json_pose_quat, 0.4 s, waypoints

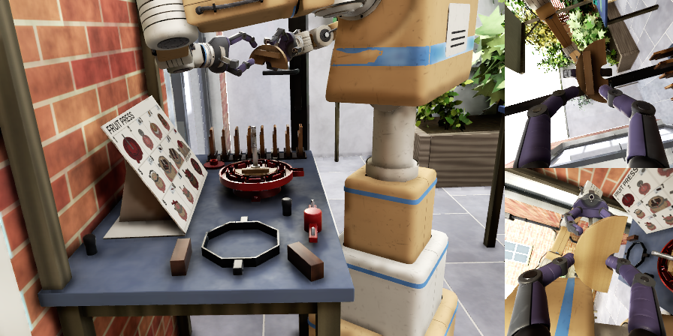R 363 -4 376, -16 99 -4, 25 0 -97, 37, tips 0 -26 145, 0 28 146. L 382 64 379, -17 -98 -4, 24 0 -97, 28, tips 0 23 146, 0 -22 147. Base. Camera -322 982 441, 59 -74 -32, -80 -60 -5
{"right": {"position": [0.363, -0.004, 0.376], "rotation": [0.691, -0.707, -0.148, -0.029], "gripper": 0.037, "thumb": [0.000, -0.026, 0.145], "index": [0.000, 0.028, 0.146]}, "left": {"position": [0.382, 0.064, 0.379], "rotation": [0.023, 0.147, 0.707, -0.691], "gripper": 0.028, "thumb": [0.000, 0.023, 0.146], "index": [0.000, -0.022, 0.147]}, "base": [0.000, 0.000, 0.000]}

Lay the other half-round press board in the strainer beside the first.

{"right": {"position": [0.364, -0.005, 0.377], "gripper": 0.023, "thumb": [0.000, 0.005, 0.132], "index": [0.000, -0.018, 0.122]}, "left": {"position": [0.380, 0.031, 0.377], "rotation": [0.002, 0.122, 0.712, -0.691]}}
